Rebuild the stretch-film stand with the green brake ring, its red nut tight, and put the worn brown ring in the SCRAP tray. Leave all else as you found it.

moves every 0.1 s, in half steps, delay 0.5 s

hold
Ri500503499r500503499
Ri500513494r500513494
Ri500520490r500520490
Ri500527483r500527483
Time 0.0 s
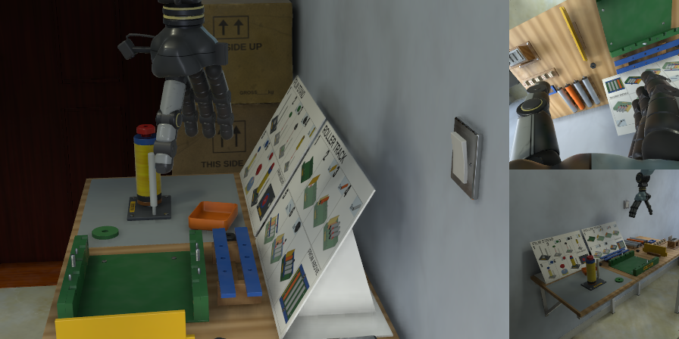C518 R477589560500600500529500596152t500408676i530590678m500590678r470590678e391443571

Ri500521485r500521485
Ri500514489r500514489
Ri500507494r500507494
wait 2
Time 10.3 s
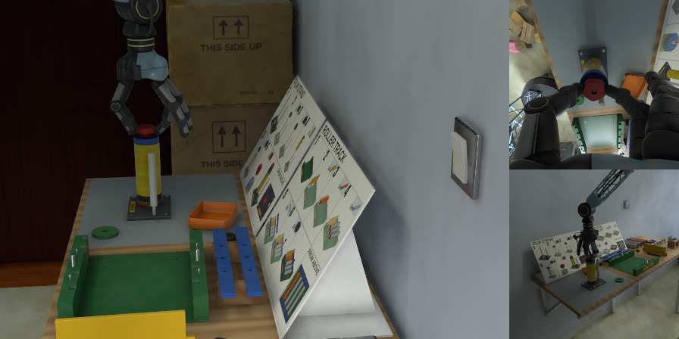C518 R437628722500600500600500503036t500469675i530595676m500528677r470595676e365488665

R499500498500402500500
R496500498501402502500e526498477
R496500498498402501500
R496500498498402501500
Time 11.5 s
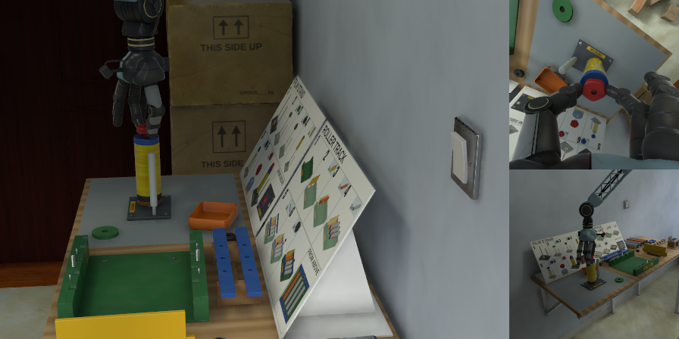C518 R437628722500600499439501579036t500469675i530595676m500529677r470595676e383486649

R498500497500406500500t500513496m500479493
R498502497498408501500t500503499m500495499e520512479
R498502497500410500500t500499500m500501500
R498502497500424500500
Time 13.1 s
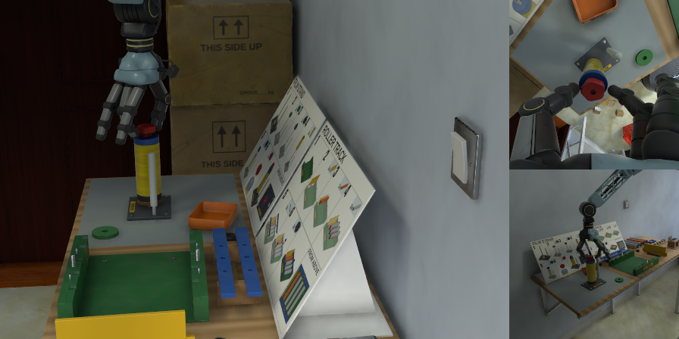C518 R437628722501600500443500418051t500461675i530609669m500535678r470609669e398492635

R499500498500594500500
R499500498500594500500
R500498500500594500500e467488531
R502498499499594498500r500500499
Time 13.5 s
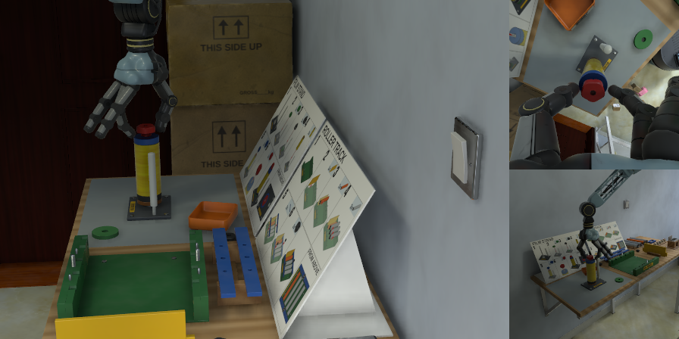C518 R437628722500600500414500449052t500461675i530624657m500536678r470624657e395491638

R500498500499594498500
R499498498500594500500r500501499
R499498498500594500500
R499500498500596500500
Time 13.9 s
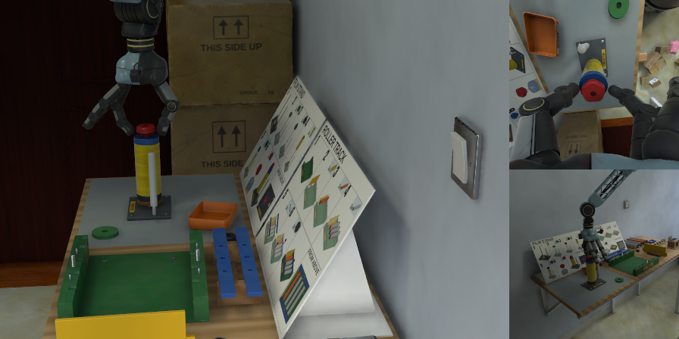C518 R437628722500600500401500517052t500461675i530624657m500536678r470624657e390488643

R498500501500598500500
R500498500500598500500
R500498500500598500500
R499500498500598500500
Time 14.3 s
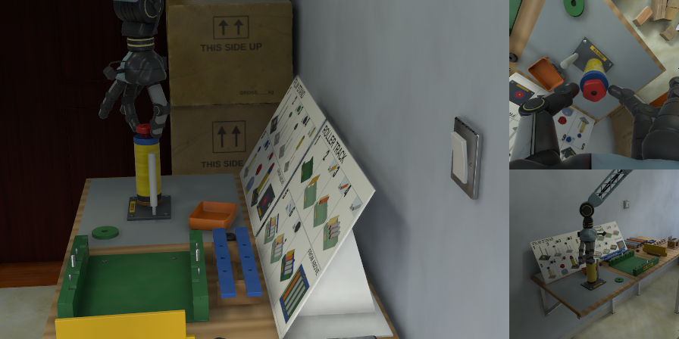C518 R437628722500600499430500572052t500461675i530624657m500536678r470624657e383486649

R499500498500598500500e466504530
R499500498500596500500
R498498501499594498500
R500498500499594498500
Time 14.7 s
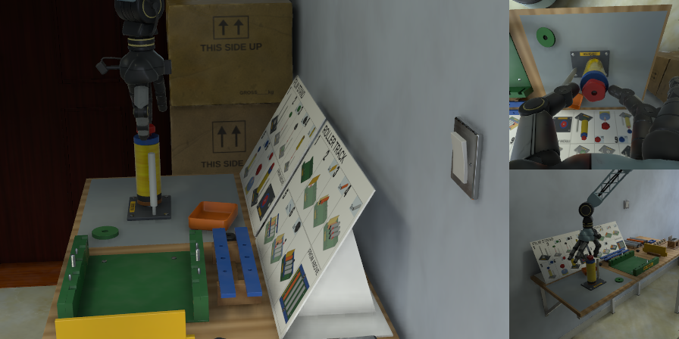C518 R437628722499600500497500600052t500461675i530624657m500536678r470625657e378486654

R500500500502594499500
R499500498502594499500
R501498497500594500500
R500498500500594500500
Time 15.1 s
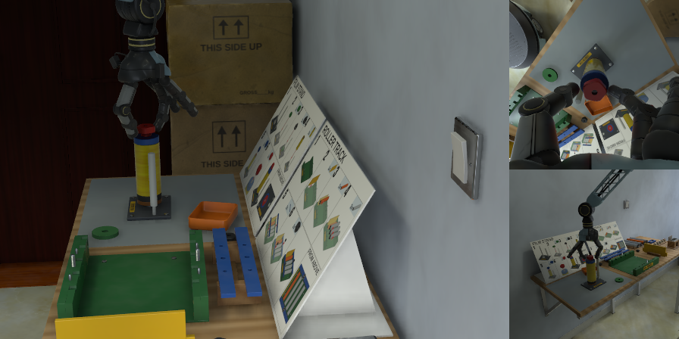C518 R437628722499600500572501570052t500461675i530624657m500536678r470625657e371486660

R501500502500592500500e468514524
R500500500500592500500
R498500501500590500500
R499500498500590500500
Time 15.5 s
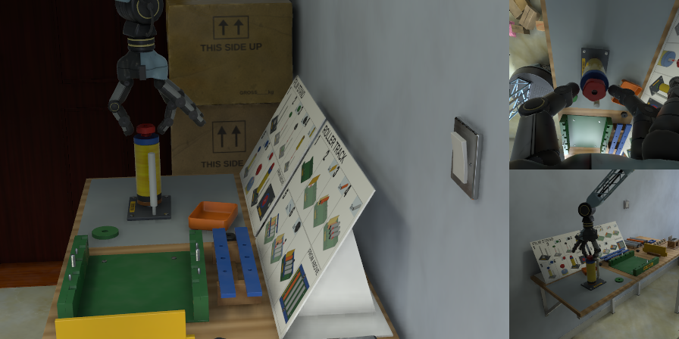C518 R437628722499600500600501505052t500461675i530624657m500536678r470625657e365488665

R501498497500590500500
R500498500499590498500e468518521
R500500500499590498500
R498500501500588500500
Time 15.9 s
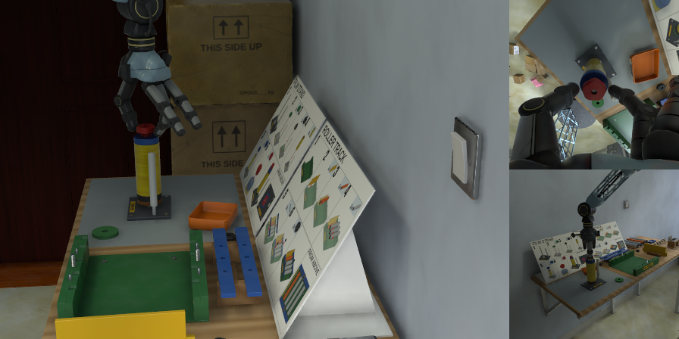C518 R437628722499600500579501439052t500461675i530624657m500536678r470625657e359491670

R502498499502586499500m500499500
R499500498502586499500t500504500m500496500e475522520
R499502498500586500500e458544530
R498500501500580500500t500504500m500496500e451556534
